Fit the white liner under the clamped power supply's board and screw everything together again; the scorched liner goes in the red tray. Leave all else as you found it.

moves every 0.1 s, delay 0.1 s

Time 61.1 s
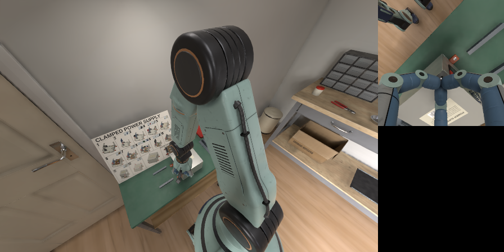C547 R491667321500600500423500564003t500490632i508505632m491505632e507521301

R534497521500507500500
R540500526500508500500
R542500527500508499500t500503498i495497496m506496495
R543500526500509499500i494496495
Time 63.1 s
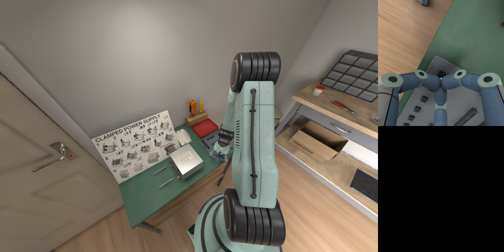C547 R547685354500600500444500583003t500490632i508504632m491504632e540538333

R499506499
R500505500
R500503501
R501502501
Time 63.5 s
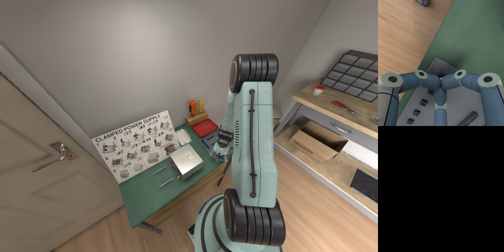C547 R547687353500600500444500583003t500490632i508504632m491504632e540540334

R501502501
hold
R500502500
hold
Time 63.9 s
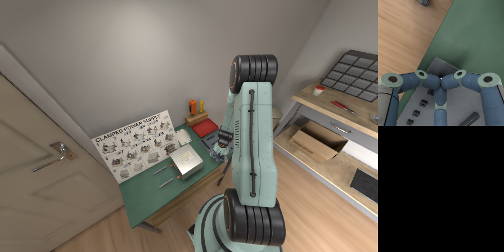C547 R547688354500600500444500583003t500490632i508504632m491504632e541541335

R500502500
R500502500
hold
hold
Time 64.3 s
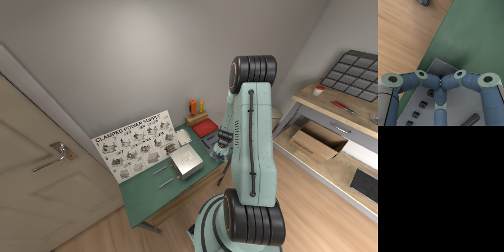C547 R547688354500600500444500583003t500490632i508504631m491504632e541541335

Rt500503497i497498498
Rt500503498i498498499m503498498
Rt500501499i499499499m501499499
Rt500499500i501501500m499501500
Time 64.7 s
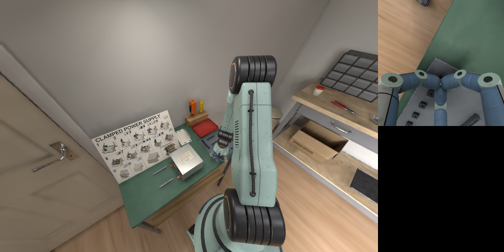C547 R547688354500600500444500583003t500490632i508504632m491504632e541541335

Rt500496500i503502500m497502500
Rt500495500i504502500m496502500
Ri504502500m496502500
Ri503502501m498502501
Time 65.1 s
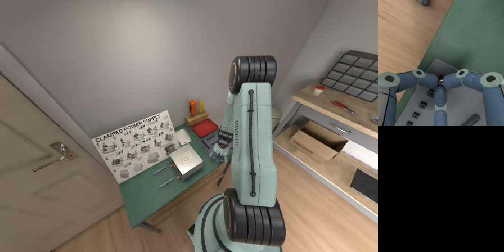C547 R547688354500600500444500583010t500486632i511506631m488506632e541541335

hold
hold
hold
R493485496
R485469492
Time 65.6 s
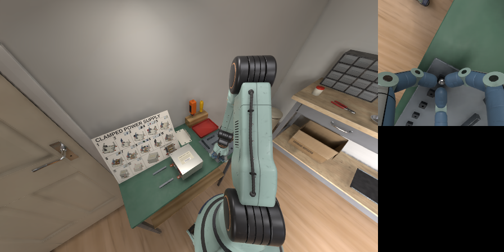C547 R547688354500600500444500583014t500485632i513507632m487508633e541541335

R474457487
R465456482t500500501
R456464477
R450474474
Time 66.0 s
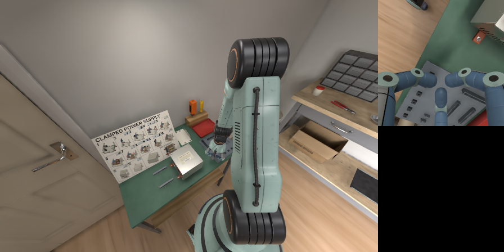C547 R536672349500600501444500583014t500485632i513507632m487508633e533527321

R454487476
R464497481
R480501489
hold
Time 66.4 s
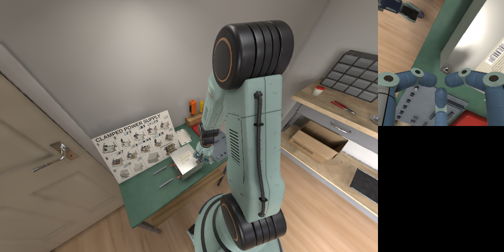C547 R518665339501600501444500583014t500485633i513507632m487508633e523521309

hold
hold
R500506501
R501512502
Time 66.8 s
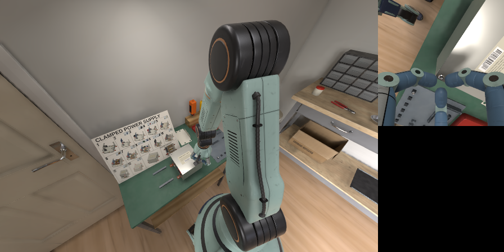C547 R516665338500600500444500583014t500485633i513507632m487508633e522521309

R501511502
R500508501
R500505500
hold
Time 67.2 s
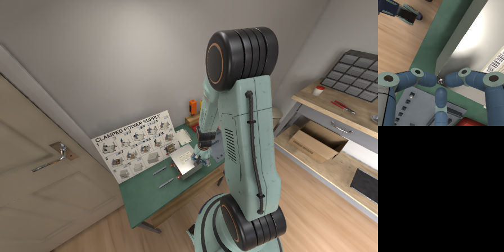C547 R516670338500600500444500583014t500485633i513507632m487508633e521524313

hold
hold
Rt500505500i496498500m504497500
hold
Rt500505500i496498500m504498500
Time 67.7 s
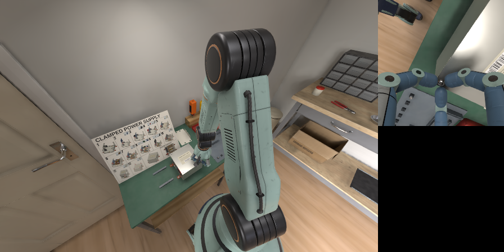C547 R516670338500600500444500583010t500487633i512507633m489506633e521524314

Rt500502499i498499499m503499499
Rt500504497i495497496m505497496
Rt500506495i492495493m508495493
Rt500505496i492496494m507496494
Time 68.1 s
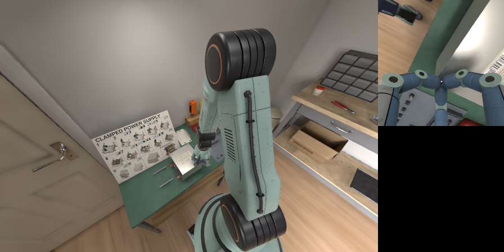C547 R516670338500600500444500583004t500490632i509505632m492505632e521524314

Rt500503498i494497497m505497497
Ri494497496m505497496
Rt500504497i493496495m506497495
Rt500505497i492496495m507496495
R500500500
R500499500
hold
R500499500
hold
R500499500t500504497i493496495m506497496
Rt500503497i494497495m505498496
Rt500503498
Ri495497495m504498497
R500499500500496500500t500502498
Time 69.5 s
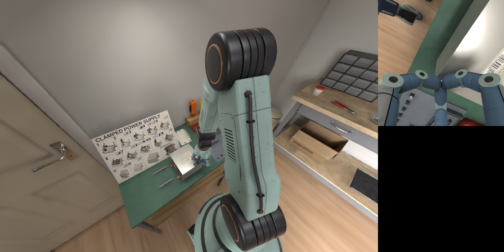C547 R516670338500600500444500583003t500491632i509505632m492504632e521524314

R500499500500489500500t500503498i494497495
R500499500500483500500m505498496
R500499500500481500500t500504497i492496494m506497495
R500500500500486500500m507497495
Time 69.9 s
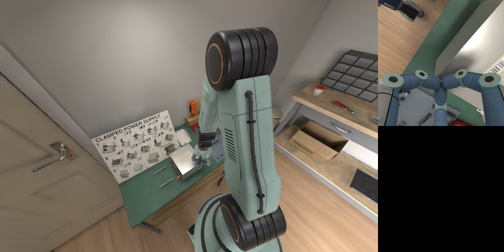C547 R516669338500600500432500574004t500491632i509505632m492504632e521524313

R500500500500494500500t500505497
Ri492496493
hold
hold
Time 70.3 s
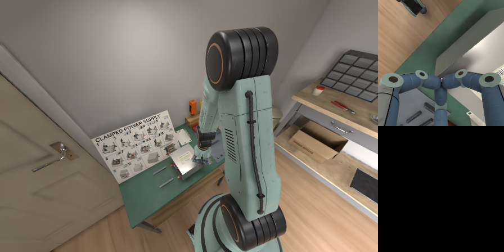C547 R516669338500600500424500564004t500491632i509505632m492504632e521524313

hold
R500499500
R500498500
R500496500
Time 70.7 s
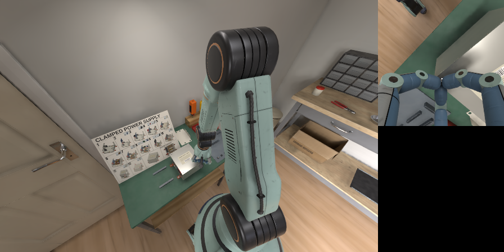C547 R516669338500600500424500565004t500491632i509505632m492504632e521523313

R503490501500501500500
R508486504500504500500
R517490509500510500500
R526497514500515500500
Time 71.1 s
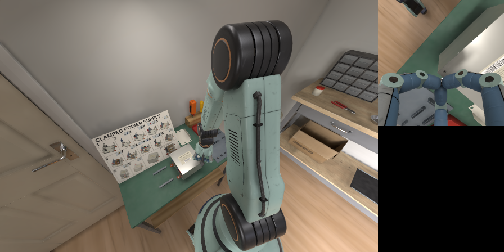C547 R518664340500600501427500568004t500491632i509505632m492504632e523521310

R532503517499516500500
R534508518500515500500
R537516520500509499500
R539523522
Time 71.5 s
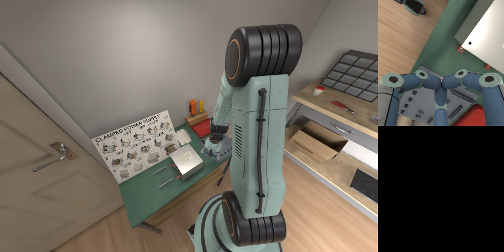C547 R532667347499600500444500583004t500491632i509505632m492504632e530523314

R541527523
R539529522
R531531517
R522530512t500504497i491495492
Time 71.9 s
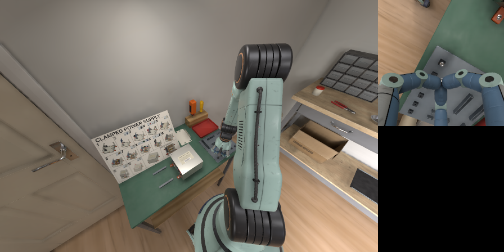C547 R549679356500600499444500583004t500491632i509505632m492504632e541533327

R511519507
hold
hold
hold
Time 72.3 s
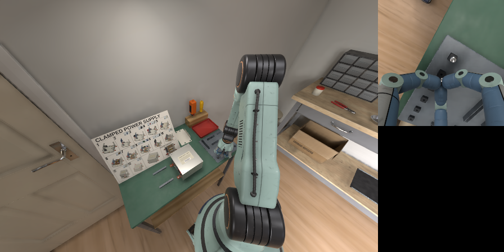C547 R554685359500600500444500583004t500491632i509505632m492504632e545540334

R500503498
R500506498
R500505499
R500503500
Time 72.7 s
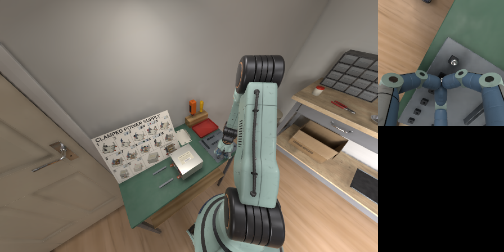C547 R554687358501600500444500583004t500491632i509505632m492504632e545541334

R500502501
R500502501
R500502501
R500502500
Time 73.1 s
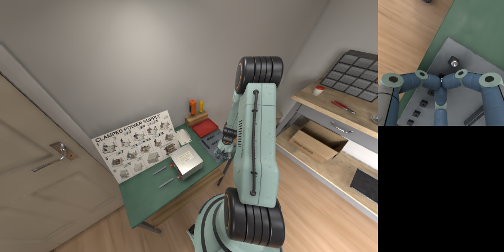C547 R554688358501600500444500583004t500491632i509505632m492504632e545542335

R501502500
R501502500
hold
hold
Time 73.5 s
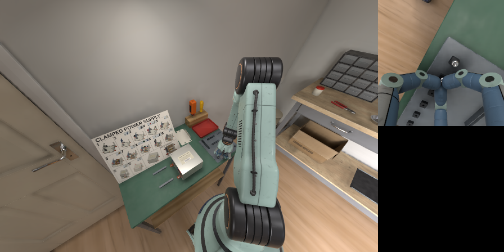C547 R554688359501600500444500583004t500491631i509505631m492504632e546542336

R500500500
R500498500
R499497500
hold
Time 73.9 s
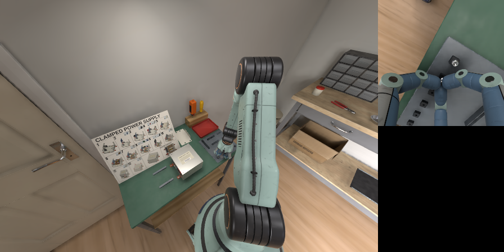C547 R554688359501600500444500583004t500491632i509505631m492504632e545542335

R500500500
R500502501
R501502501
R501502501
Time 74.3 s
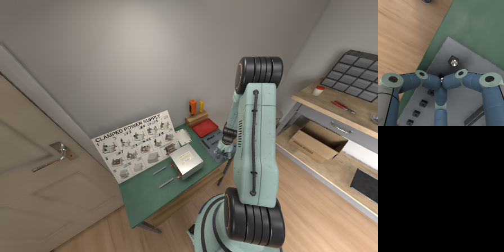C547 R554688359501600500444500583004t500491632i509505631m492504632e545542335

R500502500
R500502500
R500502500
R501502500
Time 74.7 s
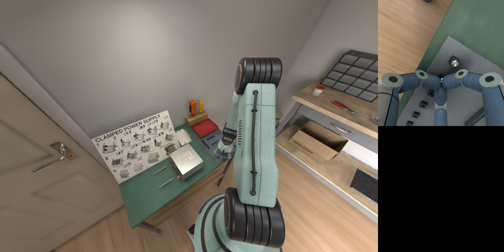C547 R554689359501600500444500583004t500491632i509505631m492504632e546543336

hold
hold
Rt500503499i493496495m505498497
Rt500501499i498499498m502499499
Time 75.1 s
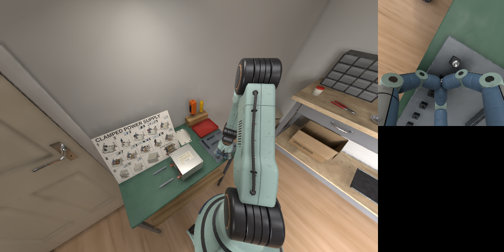C547 R554689359501600500444500583004t500491632i509505631m492504632e546543336

Rt500499500i501501500m499501500
Rt500497500i503502500m497502500
Rt500496500i504502500m496502500
Rt500496500i502501501m496502500
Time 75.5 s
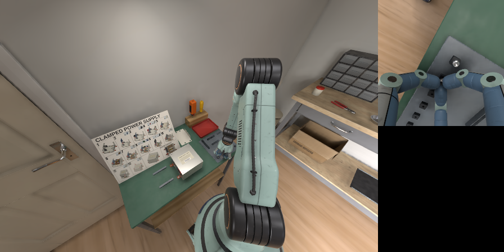C547 R554689359501600500444500583007t500489632i511506631m490505632e546543336

Ri502501501
Rt500498501m498501501
Ri501501501m499501501
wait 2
R492489501
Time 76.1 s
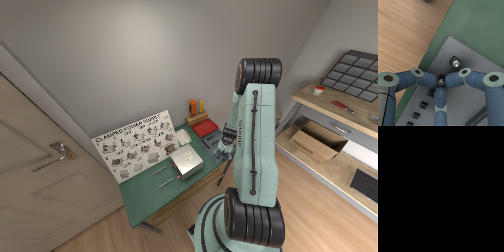C547 R554689359501600500444500583014t500485633i513508632m487507633e546543336

R482478501
R469471501
R458468502
R451468503
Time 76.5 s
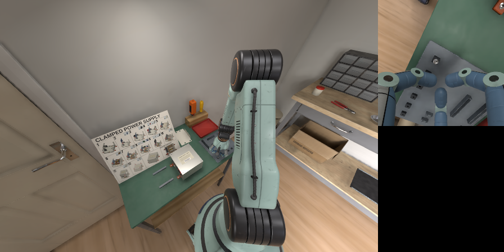C547 R544679360501600500444500583015t500485633i513508632m487507633e540537331

R448470504
R445475506
R444481508
R444489510
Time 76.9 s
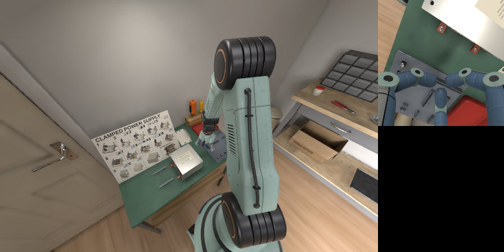C547 R521667362501600500444500583015t500485633i513508632m487507633e526528321

R446496512
R454500511
R466501508
R481501505
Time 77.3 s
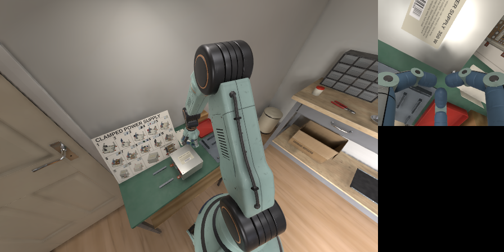C547 R500665366501600500444501583015t500485633i513508632m487507633e516530320

hold
hold
hold
R500506500
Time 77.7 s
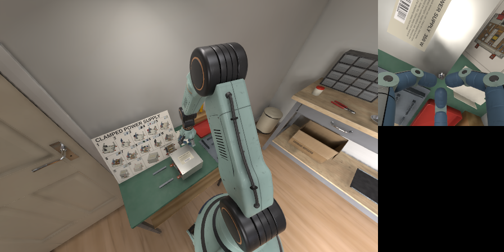C547 R497665367500600500444500583015t500485633i513508632m487507633e513531321

R499511500
R499511500
R500508500
R501505500
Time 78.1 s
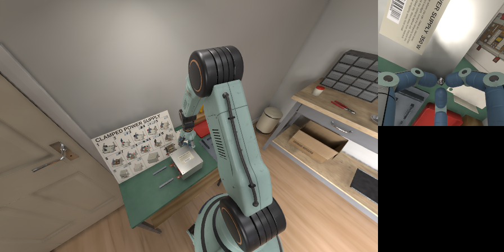C547 R496669367500600500444500583015t500485633i513508632m487507633e512533323

hold
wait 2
Rt500505500i496498500m504498500
hold
Rt500505500i496497500m504498500
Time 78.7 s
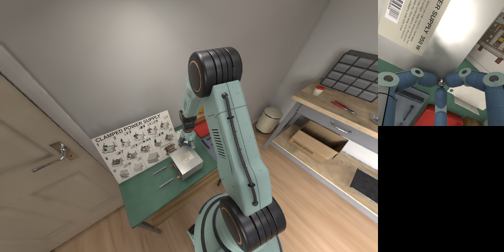C547 R497670367500600500444500583013t500486633i513507633m487507633e512534324

Rt500502499i498498499m503499499
Rt500503497i495497496m505497496
Rt500504496i494497495m506497495
Rt500504497i494497496m505497496
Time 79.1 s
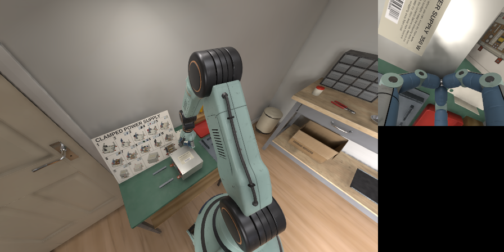C547 R497670367500600500444500583005t500490632i510505632m491505632e512534324

Rt500504498m504497497
Rm505497497
hold
hold
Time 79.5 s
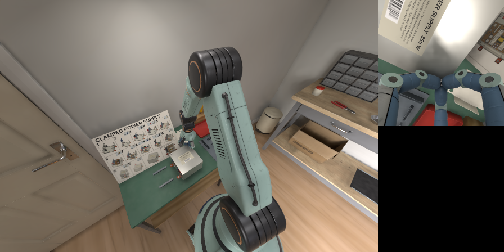C547 R497670367500600500444500583004t500490632i509505632m492505632e512534324

R500500500
R499499500
hold
R500499500
hold
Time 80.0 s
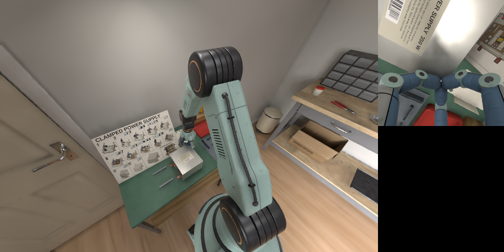C547 R496670367500600500444500583003t500490632i509505632m492505632e512534323

hold
R500500500500492500500
R500499500500484500500
R500499500500482500500
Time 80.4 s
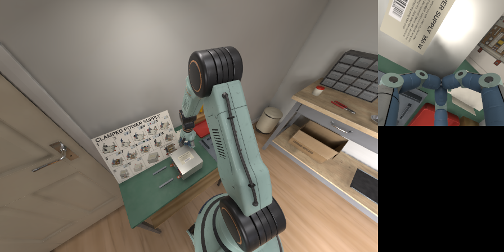C547 R497669367500600500437500578003t500491632i509505632m492505632e512534323

R500499500500483500500
R500500500500489500500t500503498i496497497m504497497
hold
hold
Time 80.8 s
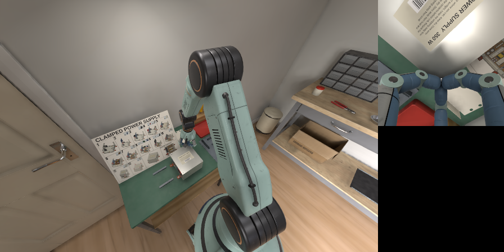C547 R496669367500600500423500564003t500491632i509505632m492505632e512534323

hold
R500499500
hold
R500498500
R501496500
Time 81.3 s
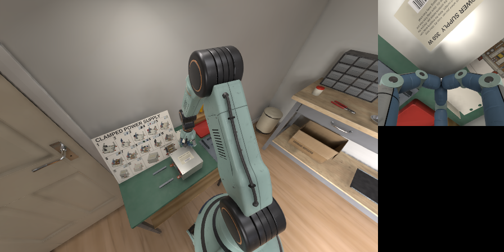C547 R496669367500600500423500564003t500490632i509505632m492505632e512533323

R503491499500501500500
R508487498500503500500
R521489496500508500500
R535495493500513500500
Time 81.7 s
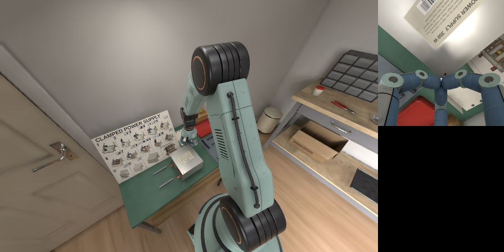C547 R499665366500600500426500567003t500490632i509505632m492505632e514531321

R542500493500516500500
R544503493500516500500
R544507494500510500500
R546511496500504499500
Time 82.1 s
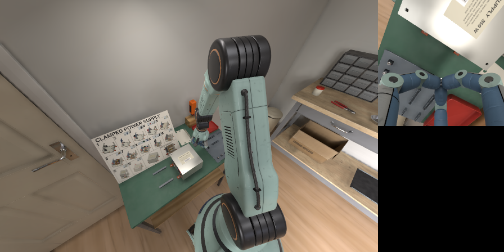C547 R518665363499600500442499582003t500490632i509505632m492505632e523528319

R546514498
R545515499
R546516499t500504498i495496497
R546517500500501500500t500505497i494496496m505496496
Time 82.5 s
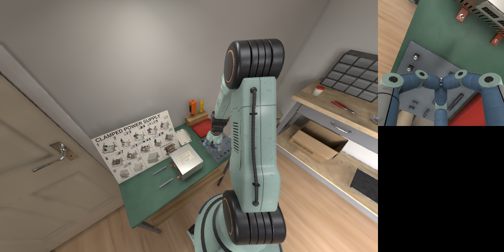C547 R538671362500600500444500583003t500490632i509505632m492505632e533530324

R544518500m506496496
R542521501500500499500t500504497i496497497m504497497
R533524503
R521523505
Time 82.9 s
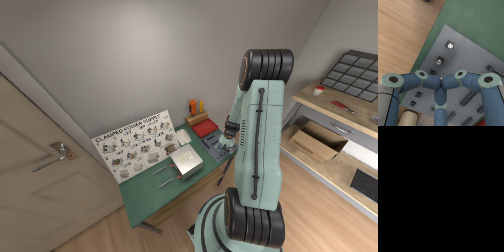C547 R556680362500600500444500583003t500490632i508505632m492504632e545536330

R510515503
Rt500503498i497498498m503498498
R500500500t500502498i498498498m502498498
Rm502499499
